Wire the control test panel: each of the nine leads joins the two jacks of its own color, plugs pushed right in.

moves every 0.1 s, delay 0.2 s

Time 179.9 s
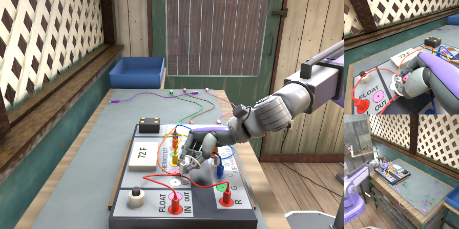C523 R504593388444568453436500577000t514537622i516561622m507533575r492529568l483531561e571557407

R495499496
hold
hold
hold
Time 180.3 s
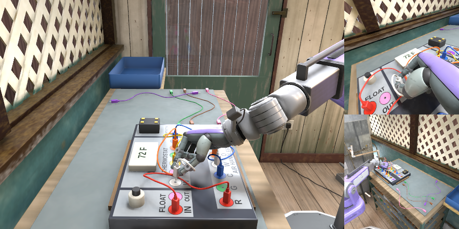C523 R501593384444569453436500577000t514537622i516561622m507533575r492529568l483531561e568556404

hold
R499500503496500498500
R497502504494500495500
R498503504495500496500
R499503502499500498500
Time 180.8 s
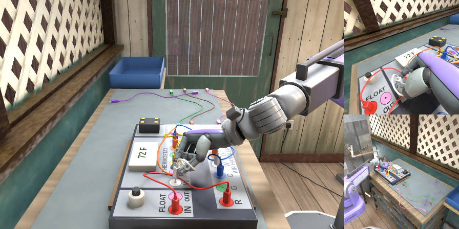C523 R501593384445568452436502577000t514537622i516561622m507533575r492529568l483531561e567556404

R500502500505500493500
R499500499510500488500
R499499499512499485500
R498499499513499485500
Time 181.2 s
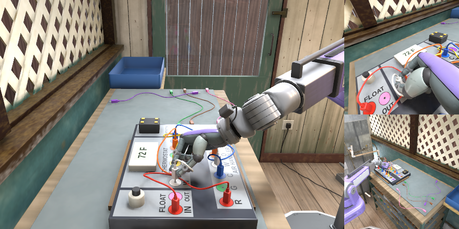C523 R500595385450572451437508577000t514536622i516561622m507533575r492529568l483531561e565555405

R498499498513500485500t501507497
R498499498512500485500t501508497i501494499m500500499r499500498l501500500
R498499498512500484500t501509497i501493499m500500498r499500497l501500499
R498499499512500485500t501509497i501491498m500500497r500500496l500500498
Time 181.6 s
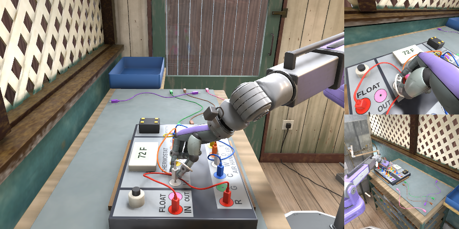C523 R500595385470590468438507578000t515537622i516561622m507533575r492529568l483531561e553546395

R499499499508500491500t501511496i501489497m500500496l500500498
Rt502512496i502488497r500500496
Rl501500499
Rm500500499
